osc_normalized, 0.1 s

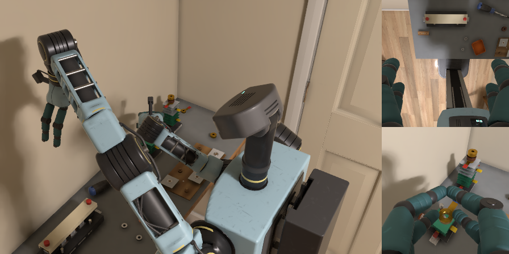R 579 -332 195, 49 -72 -50, -83 -56 0, 0, tips 19 -5 130, 19 8 130, -19 17 131, -19 -17 131. L 506 119 514, 0 0 -100, 0 -100 0, 112, tips 19 66 131, 19 -66 131, -19 -66 131, -19 66 131. Base. Camera -214 786 1302, 38 -67 -64, -86 -51 3

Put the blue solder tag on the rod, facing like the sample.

[0.042, -0.033, -0.006, 0.000, 0.000, 0.014, 1.00, 0.000, 0.000, 0.000, 0.000, 0.000, 0.000, 0.000, 0.000, 0.000, 0.000, 0.000, 0.000, 0.000, 0.000, 0.000, 0.000, 0.000, 0.000, -1.00, 0.000, 0.000, 0.000, 0.000, 0.000, 0.000, 0.000, 0.000, 0.000, 0.000, 0.000, 0.000, 0.000, 0.000, 0.000]
